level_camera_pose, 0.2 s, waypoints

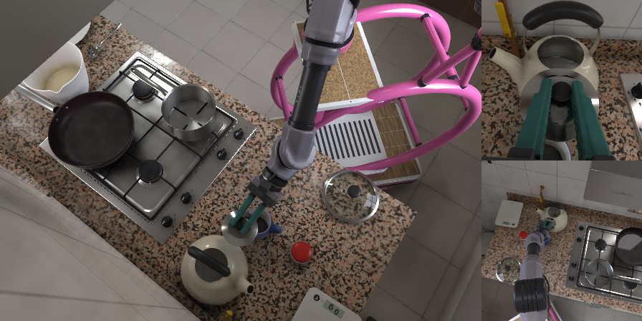R -23 953 219, -55 56 -62, -75 -1 67, 21. Camera 1148, -2 92 39, 100 2 0
R494738305445556438425499567021

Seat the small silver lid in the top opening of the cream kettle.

R494739304445557439425500567000
